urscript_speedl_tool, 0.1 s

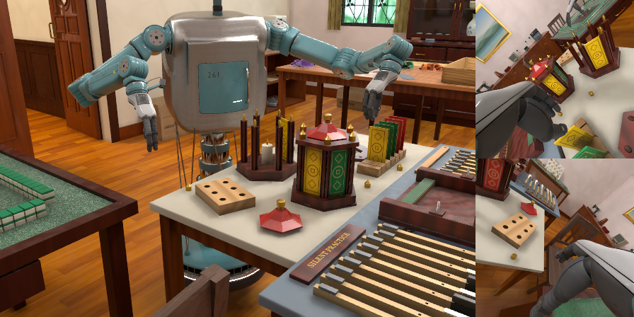R -261 394 1236, 0 100 0, 35 0 -94, 96, tips 15 -12 123, 21 106 124, 4 106 125. L 423 355 1370, -1 100 0, 65 1 76, 26, tips 15 -26 124, 21 -67 126, 4 -67 125. Base. Camera 544, 0 34 94, 100 1 0

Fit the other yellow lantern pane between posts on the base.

speedl(in_tool([0.000, 0.000, 0.000, 0.00, 0.00, 0.00]), a=5) # right
rq_move(0) # right
set_thumb([0.000, 0.000, 0.000]) # right
set_index([0.000, 0.000, 0.000]) # right
set_middle([0.000, 0.000, 0.000]) # right
speedl(in_tool([-0.048, 0.033, 0.056, -0.04, 0.01, -0.10]), a=5) # left
rq_move(185) # left
set_thumb([0.000, 0.000, 0.000]) # left
set_index([0.000, 0.000, 0.000]) # left
set_middle([0.000, 0.000, 0.000]) # left
set_base([0.000, 0.000, 0.00])
